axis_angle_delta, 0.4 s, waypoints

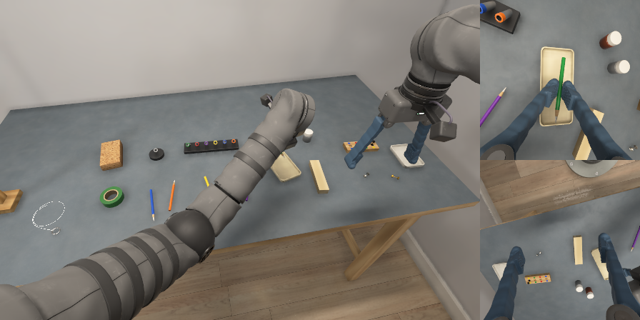R 506 -258 1023, 0 0 -100, -21 98 0, 124. L 670 -49 876, 46 2 -89, 39 -90 18, 5. Camera 99 8 1426, 67 7 -73, 11 -99 0

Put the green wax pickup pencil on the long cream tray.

right position: 0.0 0.0 0.0
left position: -0.2 -0.7 -0.6; gripper: 0.0
